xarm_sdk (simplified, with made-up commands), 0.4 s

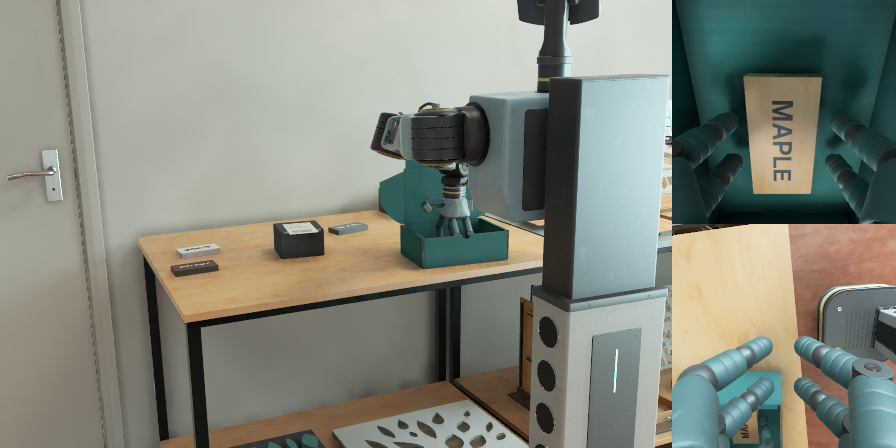R 415 -240 140, 0 0 -100, -100 7 0, 15, tips 19 -16 131, 19 16 131, -19 16 131, -19 -16 131. L 510 -38 28, 0 0 -100, 100 -7 0, 69, tips 18 43 132, 19 -42 131, -19 -42 131, -19 42 131. Base. Camera -1174 869 545, 92 -32 -23, -33 -94 -3
right.set_servo_cartesian([414.6, -239.6, 140.0, -180.0, 0.1, -93.8])
right.set_gripper_position(118)
right.move_thumb(18.6, -16.1, 131.4)
right.move_index(18.6, 15.6, 131.0)
right.move_middle(-18.6, 15.9, 131.3)
right.move_ring(-18.6, -15.9, 131.0)
left.set_servo_cartesian([510.0, -37.8, 28.5, 179.9, 0.0, 86.2])
left.set_gripper_position(522)
left.move_thumb(18.4, 42.5, 131.5)
left.move_index(18.6, -42.3, 130.9)
left.move_middle(-18.6, -42.1, 131.0)
left.move_ring(-18.6, 42.2, 131.1)
base.move(0.0, 0.0, 0.0)

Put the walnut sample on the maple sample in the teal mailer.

right.set_servo_cartesian([414.3, -240.0, 140.1, -180.0, 0.0, -93.8])
right.set_gripper_position(121)
right.move_thumb(18.6, -16.3, 131.5)
right.move_index(18.6, 15.9, 131.1)
right.move_middle(-18.6, 16.7, 132.0)
right.move_ring(-18.6, -16.2, 131.4)
left.set_servo_cartesian([506.0, 0.7, 122.9, 179.9, 0.0, 86.2])
left.set_gripper_position(542)
left.move_thumb(18.4, 44.2, 131.4)
left.move_index(18.6, -43.7, 130.9)
left.move_middle(-18.6, -44.0, 130.9)
left.move_ring(-18.6, 44.1, 131.1)
base.move(0.0, -0.1, 0.0)
